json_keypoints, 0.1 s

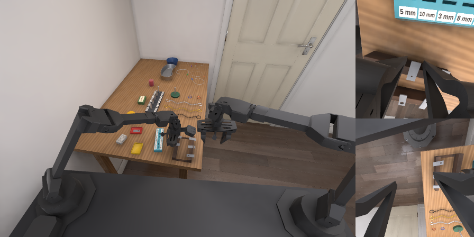R 295 -115 187, -1 -1 -100, -4 100 -1, 66. L 379 69 33, -1 -1 -100, 100 -8 -1, 28. Camera -126 6 730, 71 5 -70, 8 -100 0
{"right": {"points": [296.0, -113.7, 306.7, 296.9, -158.2, 187.2, 293.5, -72.2, 186.2]}, "left": {"points": [380.2, 69.9, 153.4, 403.4, 66.6, 33.3, 355.1, 70.6, 33.6]}}

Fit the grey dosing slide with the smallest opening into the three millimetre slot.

{"right": {"points": [296.0, -113.7, 306.6, 297.0, -158.1, 187.1, 293.6, -72.2, 186.1]}, "left": {"points": [383.9, 73.5, 153.1, 400.6, 64.1, 32.2, 352.7, 70.4, 34.8]}}
